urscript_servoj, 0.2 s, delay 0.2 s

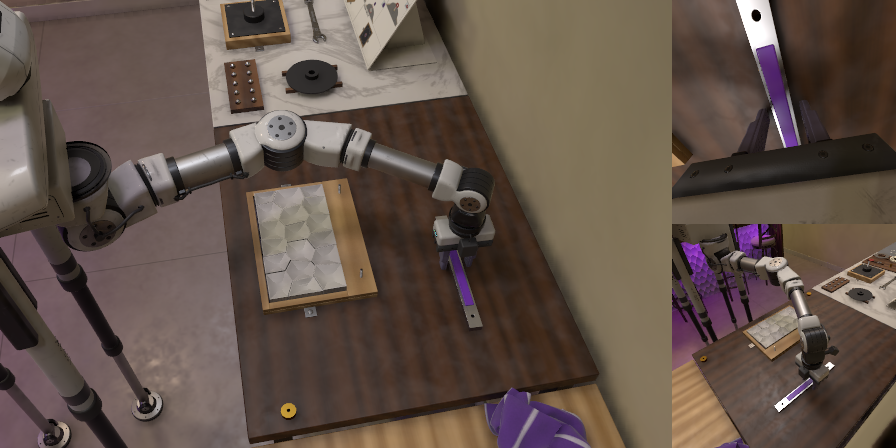R joints -13 94 103 51 78 82 -117, 904 -141 17, 0 0 -100, 98 -17 0, 42. Torso joints 635. Base. Camera 413 -822 1154, 20 59 -78, 95 -31 0
servoj([-0.2254, 1.6407, 1.8059, 0.8970, 1.3694, 1.4353, -2.0463])
rq_move(157)
set_torso([0.635])
set_base([0.000, 0.000, 0.0000])

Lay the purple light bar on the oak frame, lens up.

rq_move(243)
set_base([0.000, 0.000, -0.0004])
